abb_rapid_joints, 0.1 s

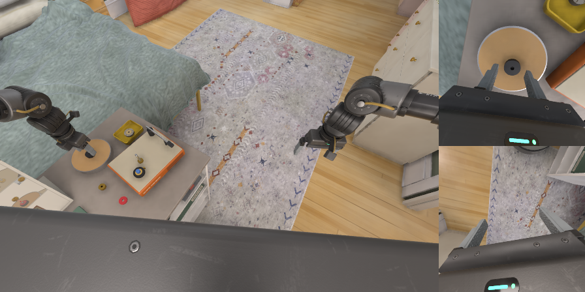R joints 78 44 -102 100 -70 -12 145, 482 -299 136, 1 -1 -100, 0 100 -1, 110. L joints 74 63 -111 73 -54 1 -90, 452 604 62, 0 0 -100, -22 -98 0, 56. Torso joints 853. Base. Camera 117 37 754, 51 2 -86, 8 -100 2
T_ROB_R: MoveAbsJ [77.9,44.2,-102.0,100.1,-70.4,-11.9,144.7], vmax, fine, tool0;
T_ROB_R: g_MoveTo 110.0;
T_ROB_L: MoveAbsJ [74.2,62.6,-111.5,73.0,-54.0,1.4,-89.7], vmax, fine, tool0;
T_ROB_L: g_MoveTo 55.5;
Set_torso [852.6];
Set_base [0.0,0.0,0.0];

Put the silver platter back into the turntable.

T_ROB_R: MoveAbsJ [77.9,44.1,-102.0,100.0,-70.4,-11.8,144.7], vmax, fine, tool0;
T_ROB_L: MoveAbsJ [73.4,62.0,-111.5,72.1,-53.3,1.7,-89.9], vmax, fine, tool0;
Set_base [0.0,0.1,0.0];
